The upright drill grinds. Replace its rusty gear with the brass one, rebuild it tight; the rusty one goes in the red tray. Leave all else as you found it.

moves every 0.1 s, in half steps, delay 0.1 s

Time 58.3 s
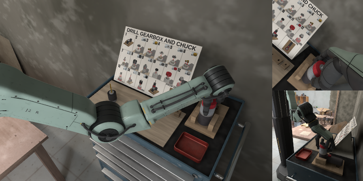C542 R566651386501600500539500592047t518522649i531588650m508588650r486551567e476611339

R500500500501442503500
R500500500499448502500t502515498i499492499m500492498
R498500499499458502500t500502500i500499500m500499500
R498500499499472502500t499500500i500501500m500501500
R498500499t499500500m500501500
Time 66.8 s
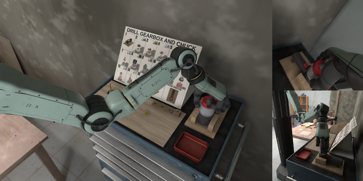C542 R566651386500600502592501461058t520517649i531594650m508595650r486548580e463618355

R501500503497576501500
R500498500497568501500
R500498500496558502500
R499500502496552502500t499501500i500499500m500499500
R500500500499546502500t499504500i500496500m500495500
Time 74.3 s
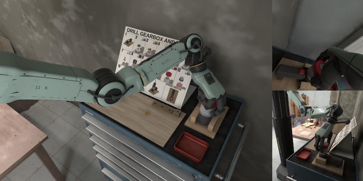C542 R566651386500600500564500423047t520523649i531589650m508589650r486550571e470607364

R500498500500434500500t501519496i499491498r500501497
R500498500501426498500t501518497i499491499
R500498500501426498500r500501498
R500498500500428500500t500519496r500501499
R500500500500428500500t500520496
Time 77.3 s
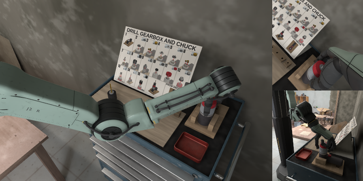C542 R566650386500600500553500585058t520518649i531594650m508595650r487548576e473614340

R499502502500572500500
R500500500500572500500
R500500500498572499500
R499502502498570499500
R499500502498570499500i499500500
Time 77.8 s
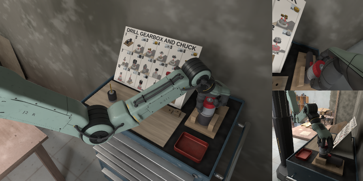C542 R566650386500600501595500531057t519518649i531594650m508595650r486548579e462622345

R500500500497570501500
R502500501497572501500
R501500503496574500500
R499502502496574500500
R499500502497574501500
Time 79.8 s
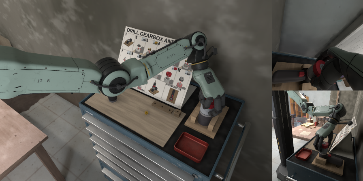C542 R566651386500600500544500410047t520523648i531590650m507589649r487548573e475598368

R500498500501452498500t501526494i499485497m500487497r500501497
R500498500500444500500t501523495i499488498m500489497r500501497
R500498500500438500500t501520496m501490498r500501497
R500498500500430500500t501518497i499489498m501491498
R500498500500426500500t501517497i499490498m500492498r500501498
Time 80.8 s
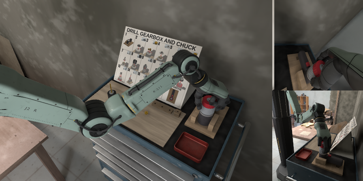C542 R566650386500600499599500515048t519522649i531589650m508589650r486552568e461622348

R499498502502430501500
R500498500502430501500
R500500500502428501500
R498498499502428501500
R497498501502428501500
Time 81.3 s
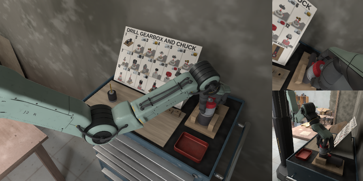C542 R566650386500600499567500575048t519522649i531589650m508589650r486552568e469617341

R500500500502428501500
R500498500502434501500
R497498501502442501500
R497498501499446502500t501515497i499492499m500493498
R500498500499454502500t501505500i500498500m500498500
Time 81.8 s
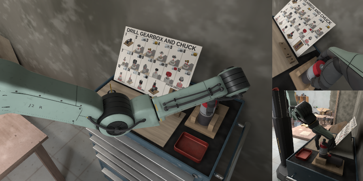C542 R566650386500600500512500599048t519522649i531589650m508589650r486552568e483601339

R498498499502466501500t501500500i500501500m500501500
R498498499500482500500t500499500
Ri500501500m500501500
Rt499499500i500501500m500501500
R500500500500500500500t499498500i500503500m500503500
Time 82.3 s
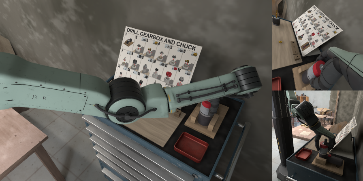C542 R566650386500600500496500600052t520520649i531591650m508590650r486552568e488593340

Rt500496500i500503500m500504500
Rt500497500
R500500500500502500500t500499500r500498505
R500500500500514500500t500501500r500499506
R500498500500528500500r500499506
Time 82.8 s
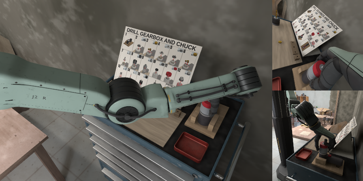C542 R566650386500600500500500600058t519517649i531594650m508594650r487550572e487595340

R497500501500542500500m501500500r500499506
R497500501500550500500i499501500r500498505
R497502501500552500500r500498504
R500500500500558500500r500499503
R500502500500566500500
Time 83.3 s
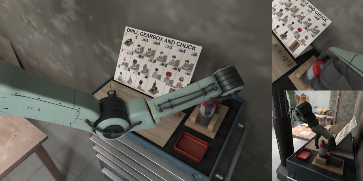C542 R566650386499600500546500589058t519518649i530594650m509594650r487548579e475612339

R499500502498570499500
R499500502498570499500
R499500502498570499500
R500502500498570499500
R499502502498572499500
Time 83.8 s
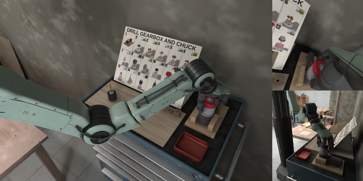C542 R566650386499600501592500540058t519518649i530594650m509594650r487548580e463622344

R499500502498572499500
R499500502498572499500
R501500503497572501500
R501500503497574501500
R500500500497574501500
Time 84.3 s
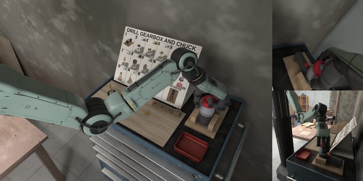C542 R566650386500600501596500471058t519518649i530594650m509594650r487548580e462620354

R500500500497576501500
R499500502497574501500
R499498502497564501500
R500498500497556501500
R499500502499552502500t500502500i500499500m500498500
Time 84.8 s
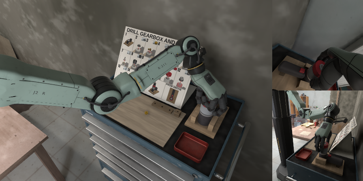C542 R566650386501600501559500419058t519518649i530594650m509594650r487548580e470606365

R500500500499546502500t500505500i500495500m500494500
R500498500499536502500t500505500
R500498500499518502500t500505500i500495500m500495500
Ri500498500m500497499
Rt502518497i499492499m499491497r500500497
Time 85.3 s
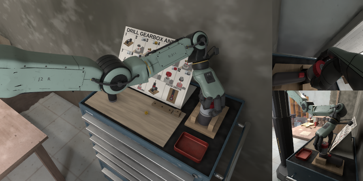C542 R566650386500600500536500407051t519521649i531590650m509590651r487548580e477593369

R500498500500498500500t503531493i499486497m499485495r500500496
Rt503533491i499484496m499484494
R500498500500496500500t503532492i499483497m500483495r500500496
R500498500500484500500t503529493i498485497m500484496
R500498500500472500500t503527494i498486498m500485496r500500497
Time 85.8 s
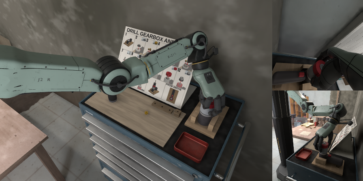C542 R566650386500600500541500409047t519523649i531589650m508589650r487548574e475596368

R500498500500460500500t502525495i498488498m499487497r500501497
R500498500500448500500t502522496i499489498m500489497r500501497
R500498500501442498500t501519496i499490498m500490497r500501497
R500498500501434498500t501517497i499491499r500501497
R500498500500428500500t501516497i499492499m500491498r500501497
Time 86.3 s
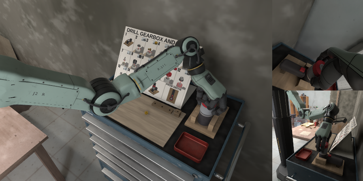C542 R566650386500600500580500440048t520522649i531589650m508589650r487550570e466613360

R500498500500426500500m500492498r500501498
R499498502501426498500r500502499
R499498502503426499500t500515498
R500498500502426501500
R500500500500428500500
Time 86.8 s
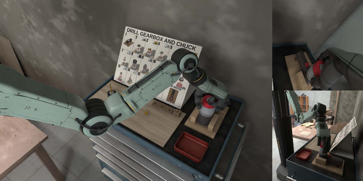C542 R566650386500600500600500508048t520522649i531589650m508589650r486552568e461622349

R497500501500430500500t500516497
R497498501502430501500
R500500500502430501500
R498500499502428501500
R498498499502428501500
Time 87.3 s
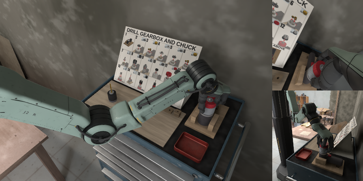C542 R566650386501600499573500569048t519522649i531589650m508589650r486552568e468619341

R500500500501428503500
R498498499501430503500t501517497
R498498499502438501500
R497498501500442500500
R498498499499448502500t501510499i500496499m500495499
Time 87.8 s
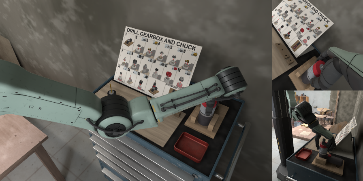C542 R566650386501600500518500598048t519522649i531589650m508588650r486552568e481604339

R500500500499458502500t500501500i500499500m500499500
R498498499500472500500t500499500i500501500m500501500
hold
R498500499t499500500i500501500m500501500
R500500500500502500500t499499500i500501500m500501500
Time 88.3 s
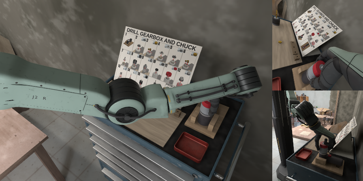C542 R566650386500600500496500600052t519520649i531591650m508590650r486552568e488593340

R500500500500510500500t500496500i500505500m500504500
R500500500500522500500i500504500m500505500
R498500499500534500500t500498500r500499502
R497498501500546500500t500501500m500501500r500497507
R497500501500552500500r500497508
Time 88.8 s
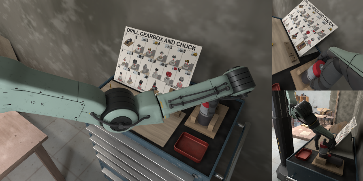C542 R566650386500600500521500598059t519516649i531595650m508595651r487551570e481604339

R499502502500556500500r500498508
R500502500500564500500i500499500r500499505
R500500500500570500500r500500503
R499500502498572499500r500500502
R499500502498572499500
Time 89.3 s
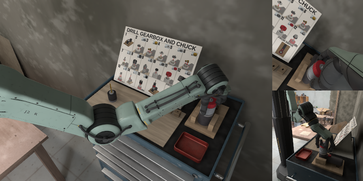C542 R566650386500600500575500566058t519518649i531594650m508595651r487549579e468619341

R499500502498570499500
R499500502498570499500
R502500501498570499500
R502502501497570501500
R501500503497572501500
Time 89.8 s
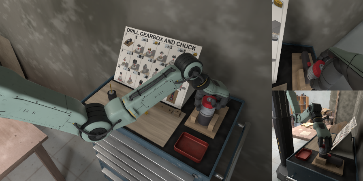C542 R566650386500600501600500505058t519518649i531594650m508595651r487549579e461622349

R499500502498574499500
R499500502497574501500
R502500501497574501500
R502500501497576501500
R499500502497570501500
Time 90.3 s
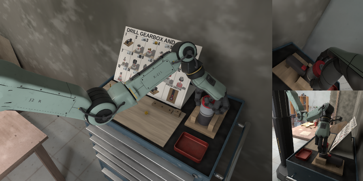C542 R566650386501600501578500438058t519518649i531594650m508595651r487549579e466613360

R499498502497558501500
R497498501499552502500
R500498500499548502500t500504500i500496500m500495500
R500498500499540502500t500505500i500494500m500494500
R500498500499526502500t500505500i500494500m500494500
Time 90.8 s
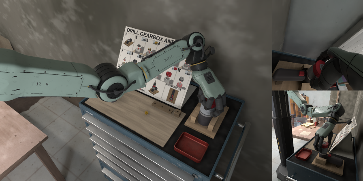C542 R566650386500600500539500408052t519520649i531591650m508591651r487549579e476596369

Rt500500499i500499500m500499500
R498500499500502500500t502512498i499493499m500493498r500500499
Rt503526494i498487497m500487495r500500496
Rt503534492i498483496m500483494
R500498500500492500500t503531492m500486495r500500496
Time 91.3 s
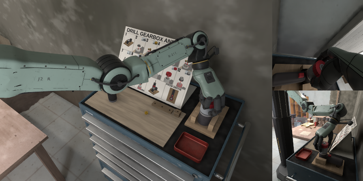C542 R566650386500600500535500406047t519522648i531589650m508588650r487549576e477593369

R500498500500478500500t503530493m500485496r500500497
R500498500500464500500t502528494i498485497m500486496r500500497
R500498500500452500500t502526494i498486497m500487496r500501497
R500498500500446500500t502523496i499488498m500489497r500501497
R499498502500440500500t501521496i499489498m500490497r500501497
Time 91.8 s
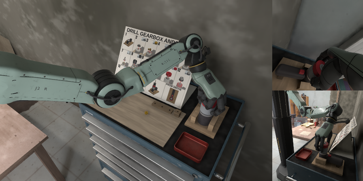C542 R566650386500600500566500425047t520522648i531589650m508588650r487549572e469608364

R499498502500432500500t501519496i499490498m500491497r500501497
R499498502501426498500t501517497i499491498m500492498r500501497
R500498500501424498500t501516497r500501498
R500498500500424500500t501518497r500501499
R500498500500426500500t501519496i498489498m500490497
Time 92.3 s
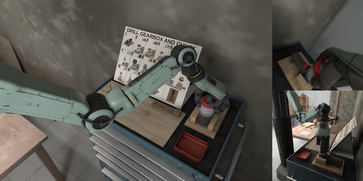C542 R566650386500600499599500485048t519522648i531589650m508589650r487551568e462620352

R500498500503428499500
R498498499503428499500t502520496
R498498499502428501500t502521496
R499498502502430501500t502522496i499488498m500489497
R499498502502430501500t501523496
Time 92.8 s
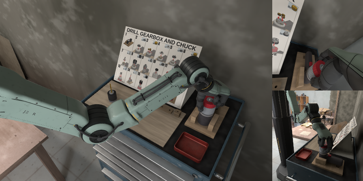C542 R566650386500600500586500551048t520522648i531589650m508588650r487551568e465621343

R497498501500428500500
R497498501500426500500
R500498500502426501500t501521496m500490497
R500498500502434501500t502520496i499489498
R498498499502440501500t502519496i499490498
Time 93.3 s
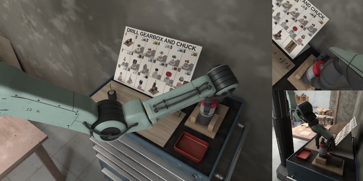C542 R566650386500600500534500594048t519522649i531589650m508588650r487551568e477609339

R498500499502444501500m500491498
R500500500500454500500t501519497
R500498500499464502500
R498496499499480502500t501521496
R498494499500494500500
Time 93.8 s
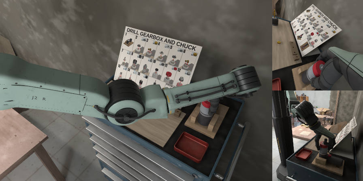C542 R566650386500600500496500600048t519522649i531588650m508588650r487551568e488592340

R500492500
R500490500t502520496
hold
hold
Rt502519497
hold
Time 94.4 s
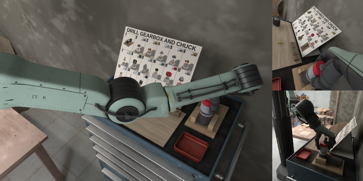C542 R566648386500600500495500600048t519522649i531589650m508589650r487551568e488592340

R498498499
R498488499
R500476500
R500462500
R499452502500502500500
R496434502500506500500
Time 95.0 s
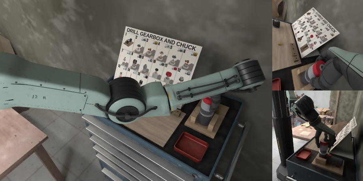C542 R566642386500600500496500600048t519522649i531588650m508588650r487551568e488592340

R491424504500510500500
R471448513500510500500
R449486523499510502500
R434512528499510502500
R423528535502510501500
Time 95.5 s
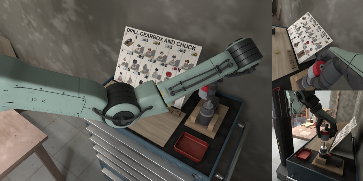C542 R558630389501600500505500600048t519522649i531588650m508588650r487551568e481604342

R416540538501510503500
R413544539499510502500
R412544538499510502500
R412544538501510503500
R413544539502510501500
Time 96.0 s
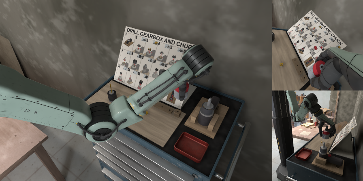C542 R535641400500600500515500599048t519522649i531588650m508588650r487551568e460624345

R413544539500510500500
R412544538499510502500
R412544538499510502500
R413544539500510500500
R413544539502510501500
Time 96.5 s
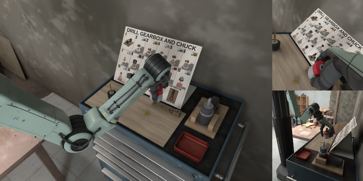C542 R510654410500600499525501597048t519522649i531588650m508588650r487551568e438637344

R413544539502510501500
R421542534500508500500
R432540527500508500500
R459540517502506501500
R484540507502504501500
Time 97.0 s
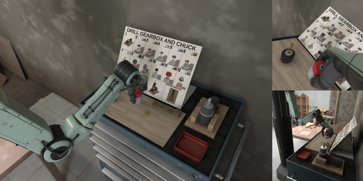C542 R489666419500600500534500594048t519522649i532588650m508588650r487551568e421643341

R498528499
R501516498500502500500t502513498i498493499m500494498
Rt501504500i500498500m500498500
R499500502t500499500i500501500m500501500
hold
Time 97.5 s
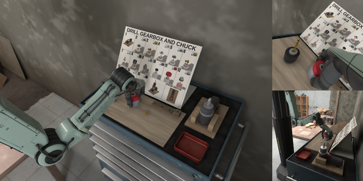C542 R489671420500600500536500593049t520521649i531589650m508589650r487551568e420644339

Ri500501500m500501500
Rt500499500i500501500m500501500
Rt500497500i500504500m500504500
Rt500493500i500507500m500508500r500499504
Rt500492500i499508500m500509500r500499506
Rt500495500r500499506
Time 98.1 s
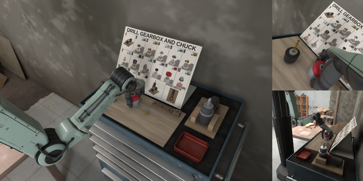C542 R489671420500600500536500593061t520515649i532595650m508596650r487551570e419644339

Rt500499500r500499506
Rr500499506
Rr500499505
Rr500499503
hold
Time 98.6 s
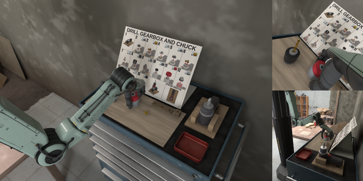C542 R489671420500600500536500593068t519513649i531599650m508600650r487549579e419644339

hold
R500488500
R500476500
R500456500500502500500
R504440498500504500500t500502500i500498500m500498500
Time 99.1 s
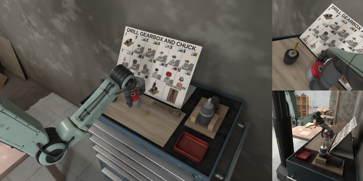C542 R489666420500600500536500593068t519513649i531599650m508600650r487548580e421643341

R525432489500506500500t500505500i500495500m500495500
R547436480499508502500t500509500i500496500m500495499r500500499
R570452470499508502500t500501500i500499500m500499500r499500500
R585472463500506500500t500500499i500499500m500499500r500500501
R592480460500506500500t500499500r500500501
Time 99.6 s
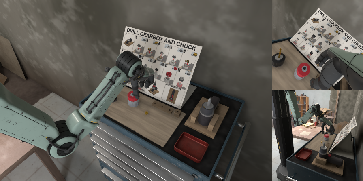C542 R503651413500600500542500591060t519517649i531595650m508596650r486548580e433639345

R591480457498506499500
R590482459498508499500
R590482459500508500500
R590480459500506500500
R592480460499506497500
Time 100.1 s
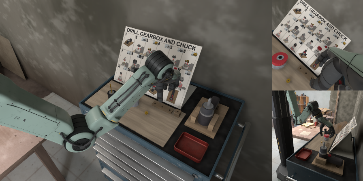C542 R528646402499600500548500588058t520518649i531595650m508595650r486548580e450631344

R592482460499508497500
R589482460501508498500
R588480459501508498500
R590482459499508497500
R587494461498506499500
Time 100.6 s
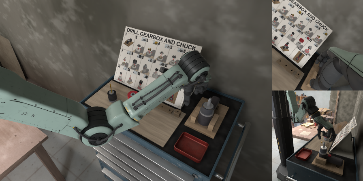C542 R554641391499600500554500584058t520518649i531595650m508595650r486548580e467619342

R579508466498508499500
R551532477499508497500
R520550491
R501544498499504497500
R497528501
